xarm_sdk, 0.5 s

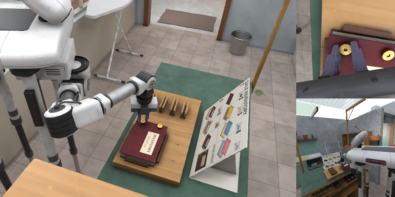R 534 -118 85, 0 0 -100, 100 -1 0, 20. Camera 439 -935 916, 10 75 -65, 99 -9 6
arm.set_servo_cartesian([534.0, -118.5, 85.0, 180.0, 0.0, 89.6])
arm.set_gripper_position(154)

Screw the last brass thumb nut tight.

arm.set_servo_cartesian([534.0, -118.4, 85.1, 180.0, 0.0, 19.9])
arm.set_gripper_position(124)
